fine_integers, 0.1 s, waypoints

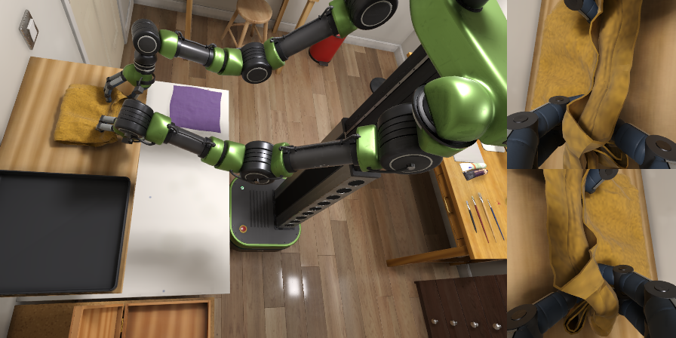R 778 -71 1183, 68 34 -64, 69 -4 72, 1, tips 0 -8 143, 12 10 146, -12 11 146. L 778 39 1182, 69 -33 -64, -69 -5 -72, 1, tips 0 7 143, 12 -10 146, -12 -12 147. Base. Camera 559 522 2041, -24 -40 -89, -97 3 25
77844,-7063,118264,17314,19345,11254,96,0,-763,14344,1151,958,14587,-1151,1129,14619,77757,3869,118232,-17403,19224,-11168,99,0,698,14320,1151,-1007,14591,-1151,-1215,14653,0,0,0

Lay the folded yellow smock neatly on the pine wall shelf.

77645,-7056,117664,17312,19313,11271,76,0,287,13837,1152,165,14166,-1151,68,14162,77757,3869,117632,-17396,19197,-11222,0,0,-182,13962,1152,-124,14200,-1152,-205,14246,-37,45,1
